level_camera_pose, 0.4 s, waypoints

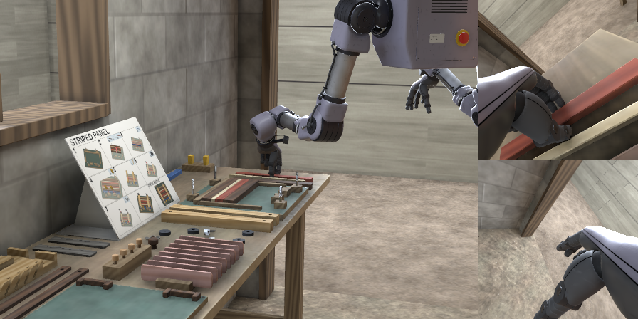R 681 360 2735, 0 100 0, -39 0 92, 96, tips 15 -12 123, 26 105 124, 5 106 125, -16 106 122, -40 102 103. L 127 576 2539, -1 100 0, -30 0 -95, 31, tips 15 -24 125, 23 -70 125, 5 -70 125, -11 -40 67, -27 -38 59. Base. Camera 597, 0 20 98, 100 -1 0
R670590934500600500461500592096t500500500i500500500m500500500r500500500l500500500 L532644885499600500470500405031t500500500i500500500m500500500r500500500l500500500 B500500500

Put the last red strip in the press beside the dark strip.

L532644885499600500470500405021t500495500i500505500m500504499
